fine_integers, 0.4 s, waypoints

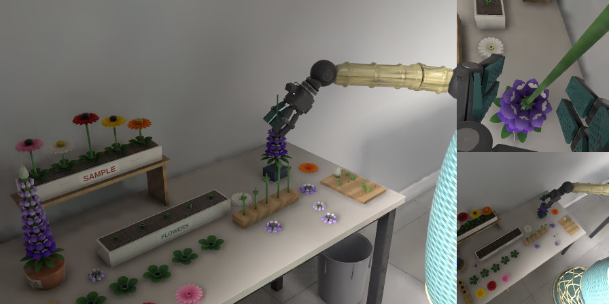R 794 95 196, 20 68 -71, 96 -28 0, 74. Camera -431 1015 863, 77 -46 -45, -52 -85 -2
79433,9549,19594,-20311,-15297,-8427,7387

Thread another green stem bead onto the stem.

79228,8789,20070,-20315,-15296,-8391,7387
